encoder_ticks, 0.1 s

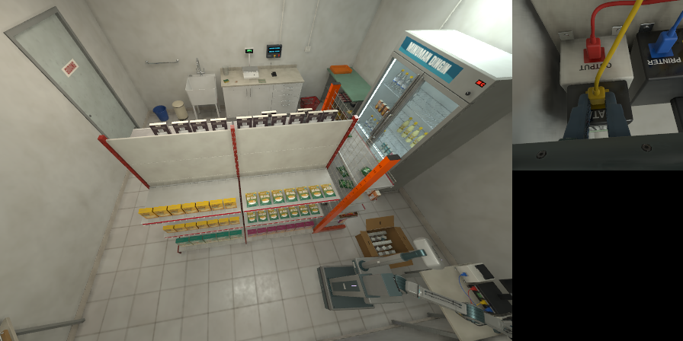R joints 32 57 10 55 32 34 -57, 822 -294 111, 73 9 -68, -11 99 1, 17. Torso joints 465. Base. Camera -1113 3 1804, 4 57 -82, 100 -4 2
2415,2693,2167,2672,2416,2430,1399,17,465,0,0,2048

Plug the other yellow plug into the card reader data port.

2415,2693,2166,2671,2415,2431,1399,0,465,0,0,2048
